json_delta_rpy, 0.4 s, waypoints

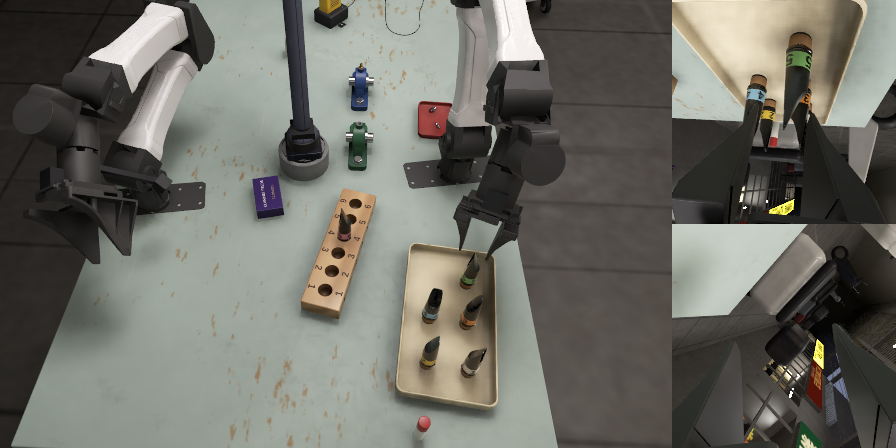R 271 -307 137, 90 1 -43, 26 79 56, 75. L 305 250 93, 51 -33 -80, 54 84 0, 40. Camera 722 -33 771, -59 8 -81, 13 99 1

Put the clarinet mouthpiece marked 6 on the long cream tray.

{"right": {"position": {"x": 0.0, "y": 0.1, "z": -0.1}}, "left": {"position": {"x": -53.6, "y": -43.5, "z": 34.4}, "rotation": {"roll": 0.2, "pitch": 0.7, "yaw": -7.8}}}
